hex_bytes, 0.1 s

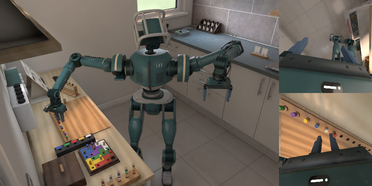R -591 928 1246, 0 100 0, -95 0 30, 26. L 383 658 1021, 0 100 0, -99 0 14, 110. Base. Camera 1013, -2 51 86, 100 4 0

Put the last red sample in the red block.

7DC8527FD800800800C49800800800800800800000800800800
